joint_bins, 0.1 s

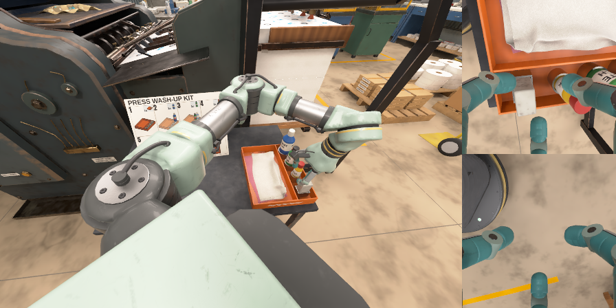R joints 123 79 -114 139 -117 112 -73, 302 -354 202, 0 -1 -100, 8 -100 1, 55, tips 0 -35 146, 31 18 146, -31 18 146. L joints 89 26 -90 104 -140 127 115, 474 131 143, 2 22 -98, 14 97 22, 50, tips 0 33 147, 29 -16 147, -28 -17 146. Torso joints 263. Base. Head 49 48. Camera 77 57 597, 44 50 -74, 75 -66 0

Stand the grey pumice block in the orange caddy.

128 128 128 128 128 128 128 99 128 128 128 128 128 128 128 128 128 130 144 133 145 135 127 122 91 128 128 128 128 128 128 128 128 128 128 128 128 128 128 128
